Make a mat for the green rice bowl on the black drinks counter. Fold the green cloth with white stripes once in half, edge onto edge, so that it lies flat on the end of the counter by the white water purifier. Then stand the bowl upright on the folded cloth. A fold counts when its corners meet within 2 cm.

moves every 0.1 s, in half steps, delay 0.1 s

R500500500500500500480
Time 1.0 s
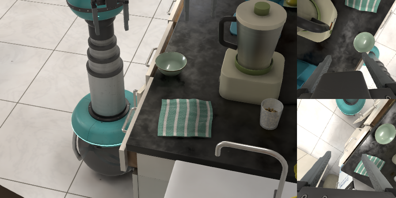C542 R472722573500600499597500524080e408674595 L543729601501600500403501476080e552670667

R504504498502504498500
R508510495504510498500
R515518491506518495500
R521522486509524491500
R524528482511530491500
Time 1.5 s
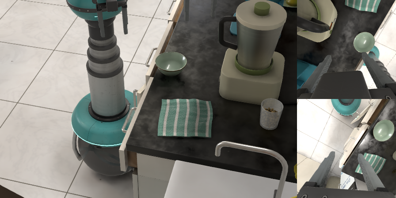C542 R474725572503600502599496514060e409676595 L543729601501600500403501476080e552670667

R526530480511532491500
R530530481511532489500
R528530481511532489500
R526530482513532489500
R528530479513532489500
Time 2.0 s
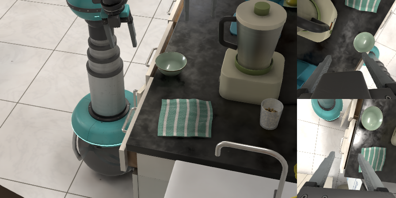C542 R481733567515598511598487484060e412682591 L543729601501600500403501476080e552670667

R528530479511532489500
R528530479511532489500
R528528479511532489500
R528530479511534491500
R528530479511534491500
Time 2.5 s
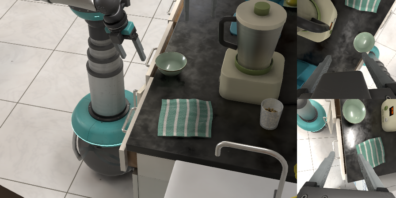C542 R489741561529595516587482454060e415689588 L543729601501600500403501476080e552670667

R528530477511532489500e505518493
R528528477511532489500
R528528477511532489500
R530528479513532489500
R528528477513532489500
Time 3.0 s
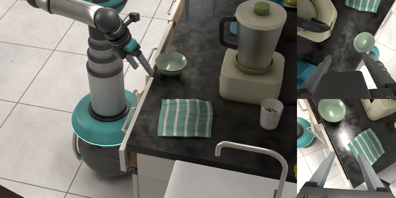C542 R497749555542589516567481428060e416695586 L543729601501600500403501476080e552670667

R528530477511534489500
R528530477511534489500
R528528475511532489500
R528528475511532489500
R528530475511532491500
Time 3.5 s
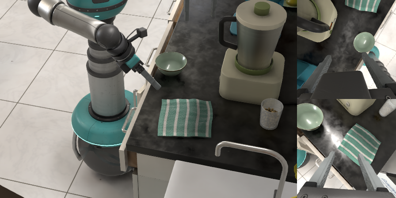C542 R504756549555583511540485410060e418702585 L543729601501600500403501476080e552670667

R526528476511532491500
R528528475511532489500
R526530476511534489500
R526528476511532489500
R524526478511530491500
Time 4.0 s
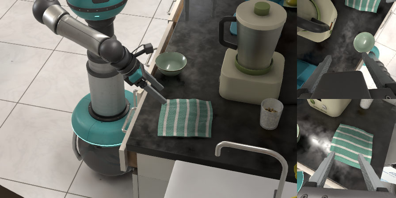C542 R512764543564577501509494401060e421709584 L543729601501600500403501476080e552670667

R520522482509524493500
R515514487505518493500
R507508493502510496500
R502504498
hold
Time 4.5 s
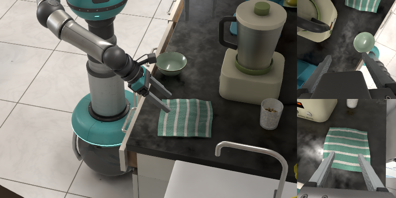C542 R516769539568573495493500400060e423713584 L543729601501600500403501476080e552670667

R500500500500500500500
hold
R502506502500504500500
R506516503500508500500
R509528505500514500500
R513540507502518500500
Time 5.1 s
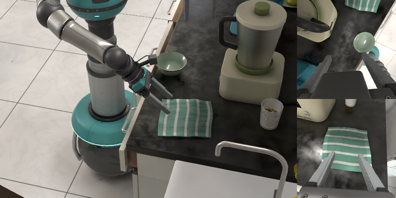C542 R517771540568573492488500401060e423713584 L543729601501600500403501476080e552670667

R511538507500518502500
R509530505500514502500
R504516504500508500500
hold
hold
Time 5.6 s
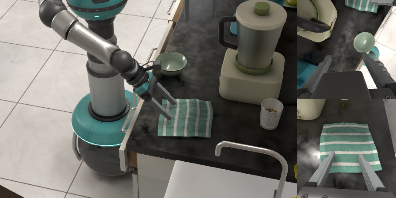C542 R519779541566573484477500403060e425712585 L543729601501600500403501476080e552670667

hold
R500500500
Re498508498
Re490520497
Re488528497 Le500500502
R500502498500502500500e488532499
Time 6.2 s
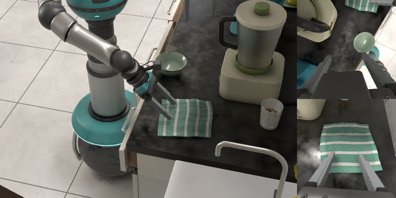C542 R519778541566573484477500403060e424714584 L543729601501600500403501476080e552670667

Re492534499
Re490536501
R500500498
R498508498
R502510498498500500500
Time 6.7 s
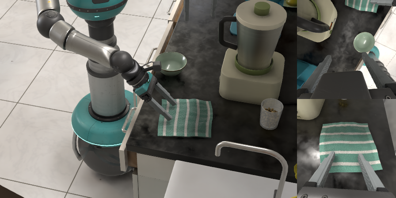C542 R519779541566573484476500403060e422722584 L543729601501600500403501476080e552670667

R502512500
R500512500
R500512500
R500512500
R500512500
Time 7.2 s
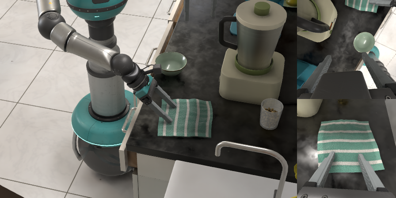C542 R519782541566573483476500403060e422724585 L543729601501600500403501476080e552670667

R500514500
R500500500
hold
hold
hold
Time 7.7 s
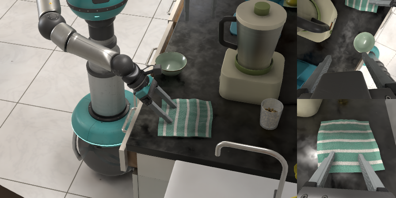C542 R519782541566573483476500403060e422724585 L543729601501600500403501476080e552670667

hold
hold
R498502502
R498504502500502500500
R500504504500508500500
R503504506500518500500
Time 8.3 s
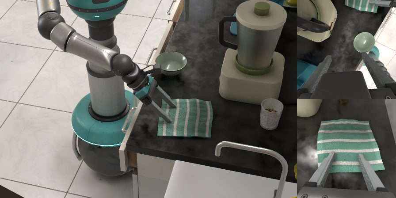C542 R519782541566573482475500403060e422724585 L543729601501600500403501476080e552670667

R507504509500526502500
R507504511502532502500
R507504513502534500500
R505504516500534500500
R505504516500534502500
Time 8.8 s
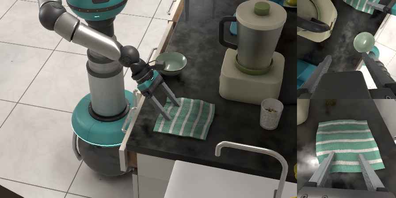C542 R520782543560573466451500413060e425715585 L543729601501600500403501476080e552670667

R507504515500536502500
R507504515500536500500
R505504516500534500500
R505504516500534500500
R505502516500534500500e541498514
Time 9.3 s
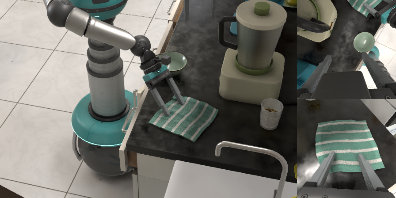C542 R521782547546573449426499433060e431713586 L543729601501600500403501476080e552670667

R505502514502530500500e537496515
R503504512500522500500e529502511
R503504506500512500500e515504507
hold
hold
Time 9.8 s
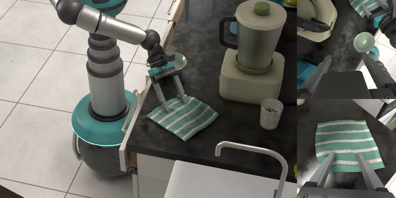C542 R522782549535573441414500449060e438713589 L543729601501600500403501476080e552670667

hold
R506486503
R518472504502494502490
R547470508502484500490
R573478510500476500471
R586490514500472500500
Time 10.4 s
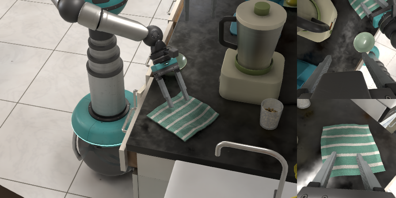C542 R527778550538573444417500444050e441711590 L543729601501600500403501476080e552670667

R582500515500474500500
R555512513500482500500
R531518513
R513514507
hold
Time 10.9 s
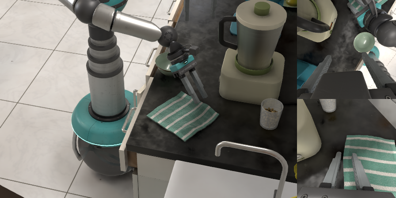C542 R544779554547574452429500430027e452717597 L543729601501600500403501476080e552670667

R500500500
hold
hold
R496502500
R492506501500498498500
R490506501
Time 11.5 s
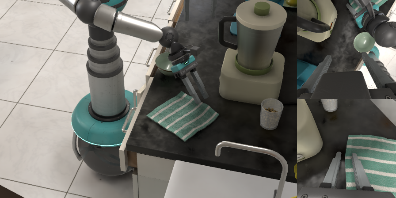C542 R544780554547574451429500430027e452718597 L543729601501600500403501476080e552670667

R492508499
R498510500
R500514500
R500512500
R500512500
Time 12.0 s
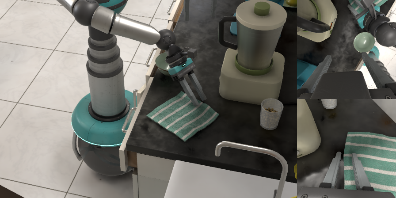C542 R543782554548573452429500429027e450719596 L543729601501600500403501476080e552670667

R500500500
hold
hold
hold
hold
hold
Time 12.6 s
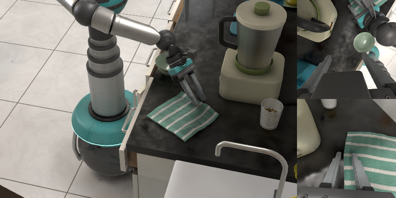C542 R543782554548573452429500429027e450719596 L543729601501600500403501476080e552670667

R500504500
R500506500500500500492
R498506500
R498506498502500500490
R498506498
R498506498502500500494
